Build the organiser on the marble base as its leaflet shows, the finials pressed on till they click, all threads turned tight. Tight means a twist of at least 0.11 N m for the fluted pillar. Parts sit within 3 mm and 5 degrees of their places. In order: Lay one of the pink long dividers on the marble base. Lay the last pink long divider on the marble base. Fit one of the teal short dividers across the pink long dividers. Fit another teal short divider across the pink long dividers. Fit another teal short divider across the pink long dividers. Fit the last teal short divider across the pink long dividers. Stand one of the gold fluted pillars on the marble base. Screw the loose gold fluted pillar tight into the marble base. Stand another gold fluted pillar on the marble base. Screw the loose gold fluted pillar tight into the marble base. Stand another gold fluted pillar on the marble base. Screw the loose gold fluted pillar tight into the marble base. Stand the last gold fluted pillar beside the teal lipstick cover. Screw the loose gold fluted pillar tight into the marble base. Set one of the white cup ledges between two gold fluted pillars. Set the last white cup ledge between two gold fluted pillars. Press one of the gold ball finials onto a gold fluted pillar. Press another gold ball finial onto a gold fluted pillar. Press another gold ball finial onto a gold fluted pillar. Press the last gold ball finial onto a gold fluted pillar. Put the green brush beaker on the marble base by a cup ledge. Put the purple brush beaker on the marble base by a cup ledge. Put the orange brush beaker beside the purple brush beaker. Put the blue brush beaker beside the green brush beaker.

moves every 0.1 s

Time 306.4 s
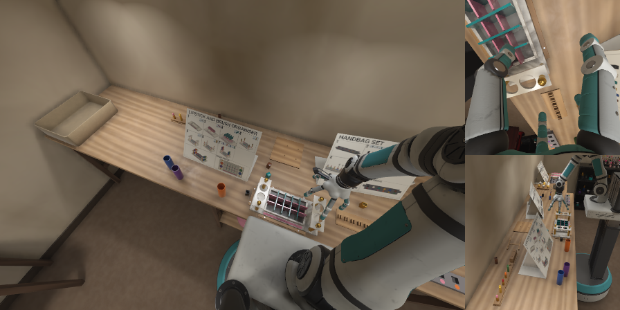C556 R606683319500600500600500491149t500414649i598468640m547565650r452566649l398467639e575535272

Rt500495498l491497493
Ri506498495l493498493
hold
R502499498t500505500m499499500r501499500l497499497
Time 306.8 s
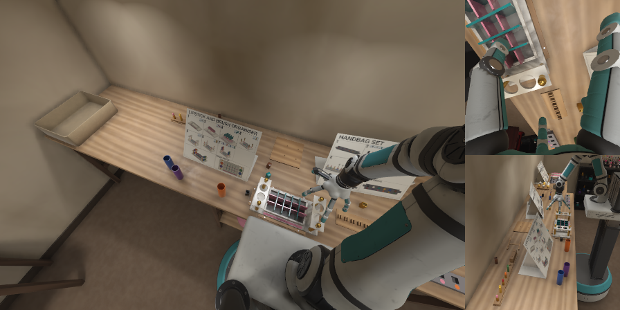C556 R606683319500600500600500491158t500409647i612463630m553572647r447573647l389464631e575535272

R510498495t500509500m497496500r503496500
R522496492t500511500m495494500r505493500
R537494488t500510499m494492499r505492499
R549492484t500508500m494492499r506492499
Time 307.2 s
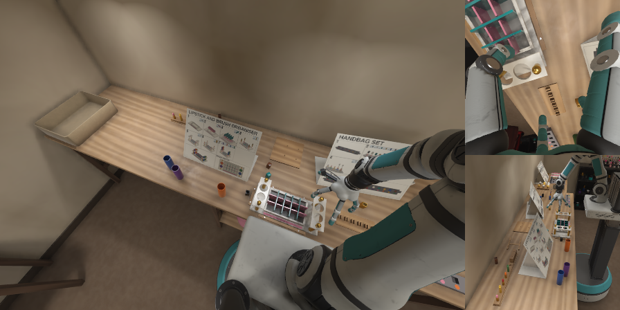C556 R615681316499600500600501491143t500422647i612463629m547565647r453565647l387463629e578535271

R556491482t500506500m494492499r506492499
R559491480t500505500m494492500r506492500
R560491480t500505500m494492500r506492500
R560491480t500506500m494491500r506491500
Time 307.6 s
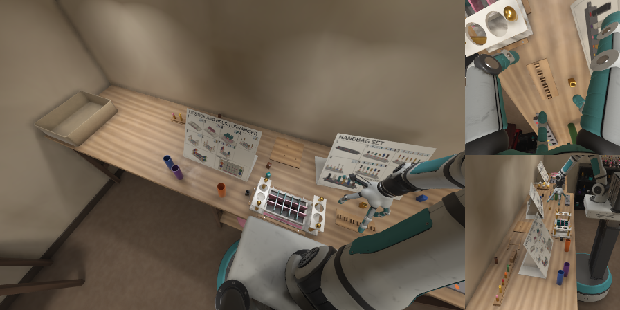C556 R639678308499600500600501491121t500430647i612463629m540555647r460555647l387463629e588537268

R560491480t500507500m493491500r507491500
R560491480t500507500m493491500r507491500
R560490481t500508500m493491500r507491500
R560490481t500508500m493490500r507490500
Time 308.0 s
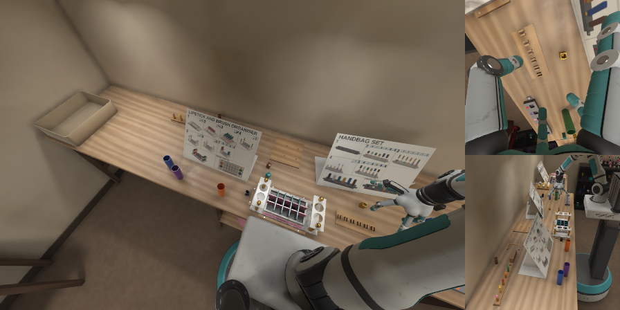C556 R665674300499600500600501491097t500438647i612463629m532544647r468544646l387463629e599542266

R560491480t500508500m493490500r507490500
R559491480t500508500m493490500r507490500
R559490481t500509500m497496500r503496500
R559490481t500510500m497496500r503496500
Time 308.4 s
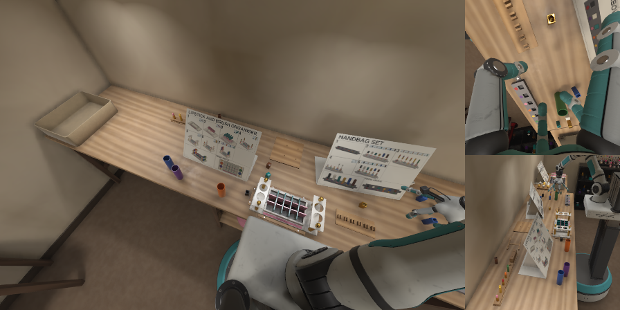C556 R692670292499600500600501491073t500449647i612463629m524534647r476534647l387463629e612551264

R559491481t500511500m498497500r502497500
R558491481t500501500m500499500r500499500
R556492481t500507498i498501502m495493498r505493498l502501502
R553493482t500502500i501500500m499499500r501499500l499500500
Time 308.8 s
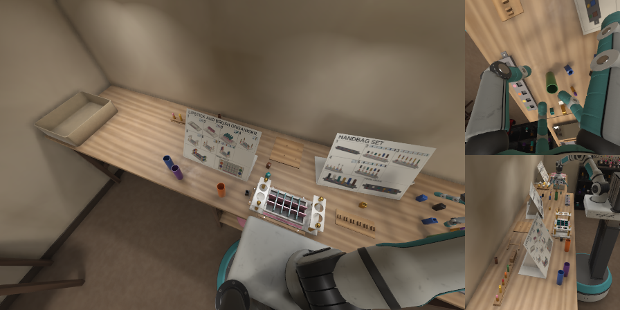C556 R717667284499600500600501491063t500457646i612463630m522531646r478531646l388463629e626566262

R545500485t500504500
R536507488t500504499i499500500m498498499r502498499l500500501
R522512493t500500501i500500499m501501500r499501500l501500500
R509513497t500501501i502499498
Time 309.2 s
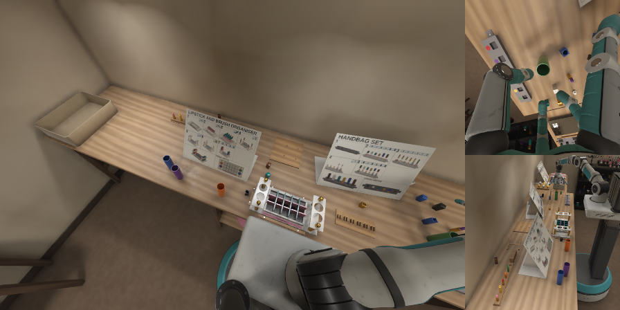C556 R733670279499600500600501491056t500462646i610464632m520529646r479529646l388464630e636583260

R501508500t500500501i502499498m502502501r498502501l499499499
R499502500i504499496l496499496
R499500500i502500498l496499496
Ri501500499
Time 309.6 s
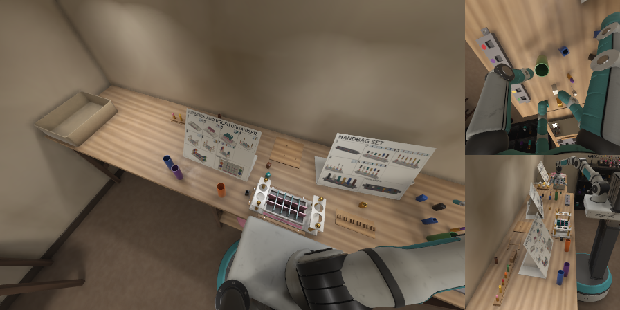C556 R734672279499600500600501491059t500462647i613463629m522530646r478531646l389464631e637585261

hold
Rl497499497
hold
R498499499
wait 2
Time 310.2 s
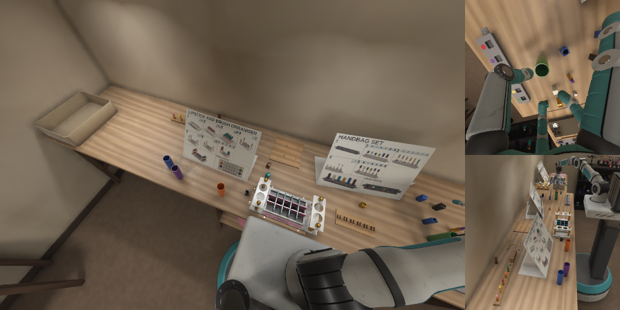C556 R734672279500600500600500491059t500462647i613464629m522531647r478531647l389464631e637585261

R498507500
R497517500
R496529500
R496534500
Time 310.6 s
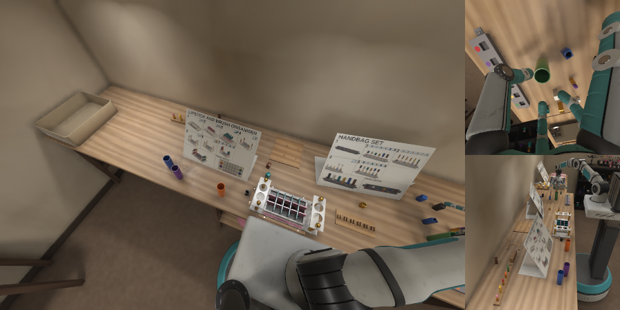C556 R733682279499600500600501491059t500462647i613464629m522531647r478531647l389464631e638587261

R496533500
R497527500
R498521500
R498516499
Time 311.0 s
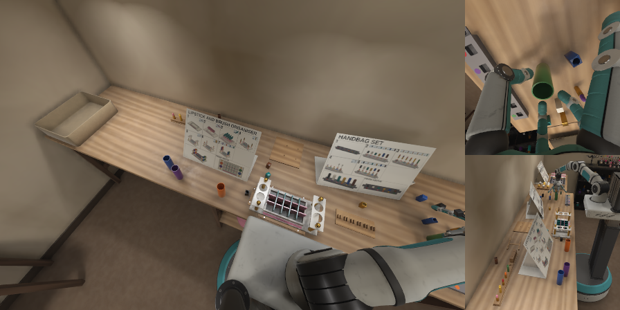C556 R732693279499600500600501491059t500462647i613464629m522531647r478531647l389464631e639593261

R499509499
hold
hold
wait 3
R498499500
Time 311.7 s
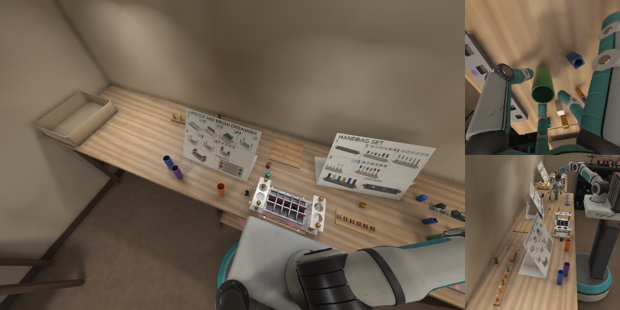C556 R732695279500600500600500491059t500462647i613464629m522531647r478531647l389464631e640594261

R497498500
hold
hold
hold
Rt500504500m498498500r502498500l499499499
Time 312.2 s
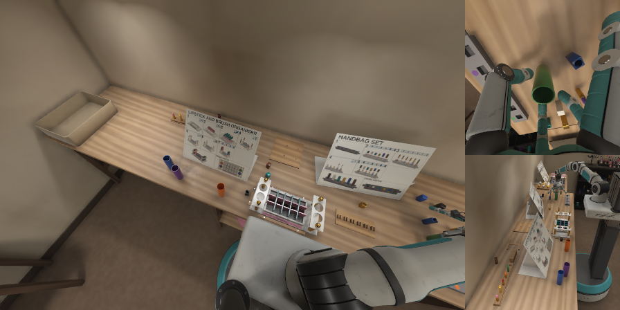C556 R732695279500600500600500491059t500462647i613464629m522530647r478531647l389464631e640593261

Rt500506500m497496500r503496500
Rt500506500
Rt500506500m497496500r503496500l499500499
Rt500506500m497496500r503496500
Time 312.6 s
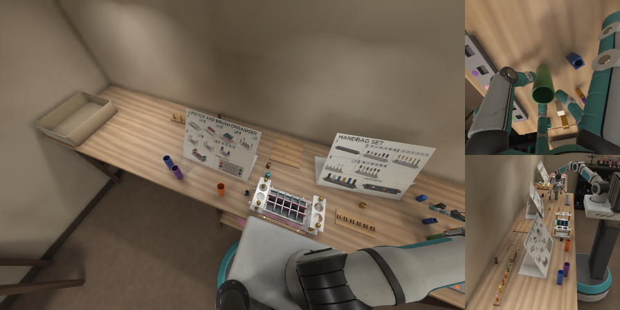C556 R732695279500600500600500491047t500470647i613464629m519526647r481526647l388463630e640593261

Rt500506500m497496500r503496500
Rt500506500m497496500r503496500
Rt500506500m497496500r503496500
Rt500504500m499498500r503496500
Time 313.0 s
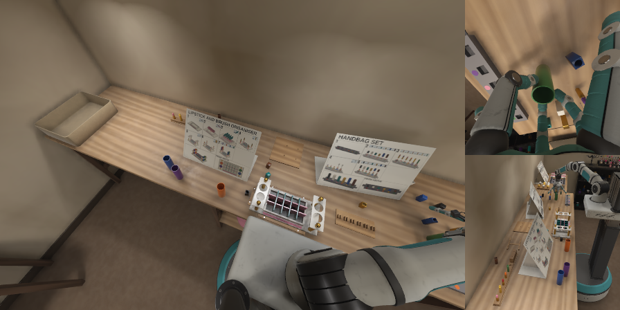C556 R732695279500600500600500491037t500476648i613464629m516523647r484523647l389464631e640593261

Rt500505497i499500501m498497498r502497498
Rt500510495i495502505m495492496r505493496l501501501
Rt500511494i494502505m494491495r506492495l505502504
R499495500t500510495i494502505m494492496r505493496l507502506
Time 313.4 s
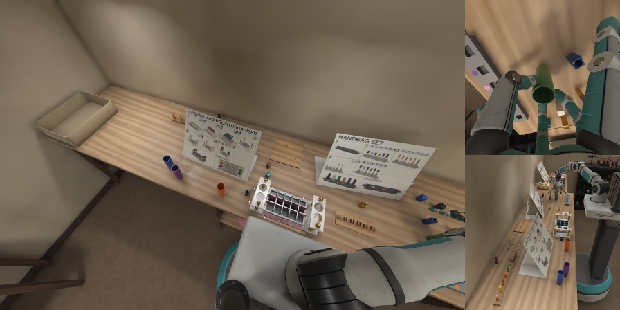C556 R732695279500600500600500491035t500477647i608465634m516522646r484522646l394466635e640593261

R499485499i494502505l506502505
R497472500i494502505l503501502
R492460502501502500500i494502505l503501502
R484453507501503500500i494502504
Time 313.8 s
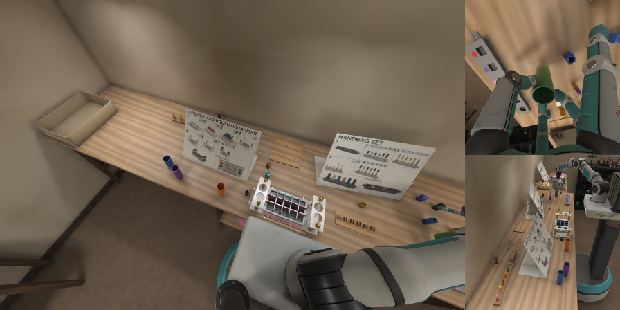C556 R730682280500600501599500489035t500477646i601467639m516522646r484522646l400467639e637586261

R472452514500504500500i497501502l503501502
R461456520499505500500t500511495m494491496r506492496l504501502
R451464524500505500500t500512494i498501501m493490495r507491495
R445475527500505501500t500513493m492489494r507490495l503501502
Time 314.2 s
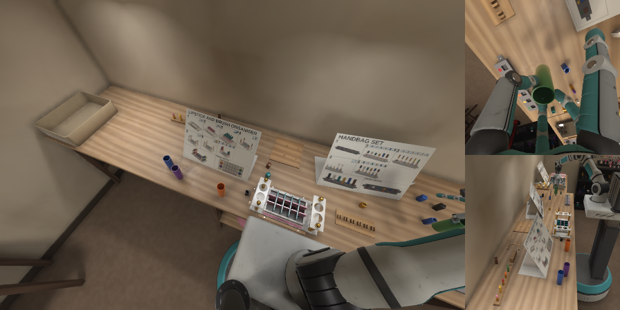C556 R713665289501600501598499482035t500477646i598469641m516522646r484522646l404469642e624564263

R442485529500505501500i497501502l504501502
R441491530500505501500i496501502
R441493531500505501500l502501501
R441494531500504500500i498500501l502501501
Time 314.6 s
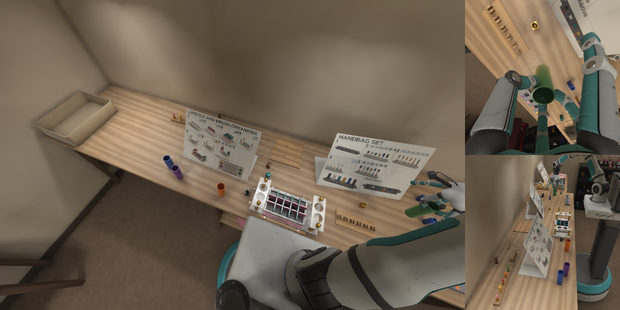C556 R688662303500600500597500475035t500477646i593470644m516522646r484522646l407470644e609549267

R440494530500504500500i498500501r508490495l503501501
R440494530500505501500
R441494530501505501500
R443494529501505501500
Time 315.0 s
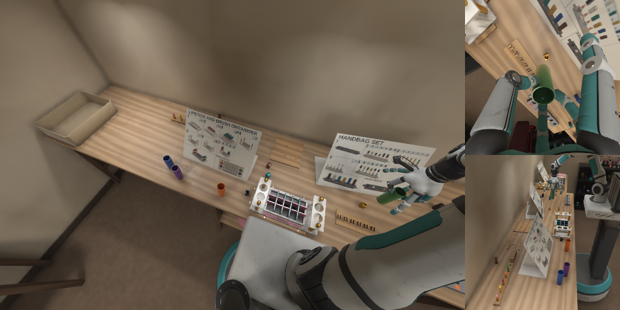C556 R663660316501600500595499468035t500477646i592470644m516522646r484522646l410471645e594540269

R446494527500504501500
R454495523500504501500
R468496516
R482497509
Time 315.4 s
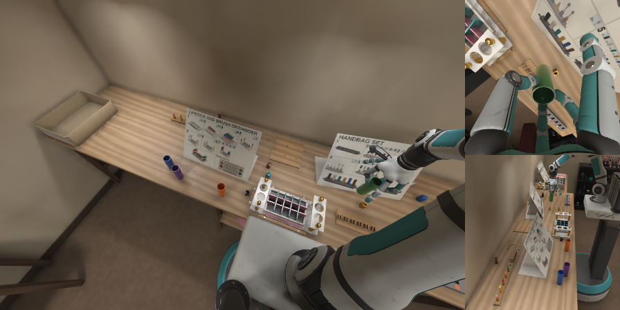C556 R645658325500600500593499464035t500477646i592470644m516522646r484522646l410471645e584536269

hold
R499499500
hold
hold
hold
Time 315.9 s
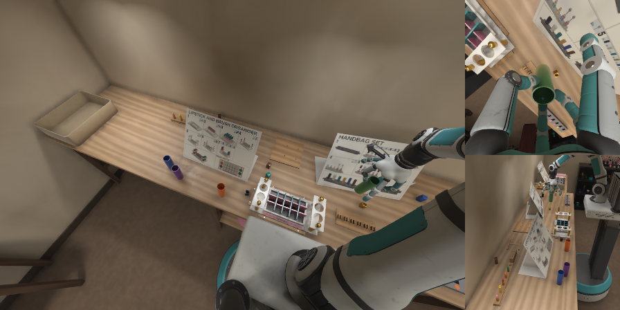C556 R644658325500600500593500464035t500477646i592470644m516522646r484522646l410471645e583536269

R500499498500501500500
R501500498
hold
hold
hold
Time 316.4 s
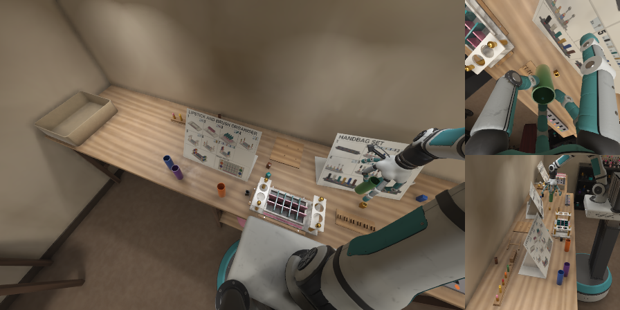C556 R645658325500600500593500463035t500477646i592470644m516522646r484522646l410471645e583536269

B499501500
B494507500
B486516500
B479525500
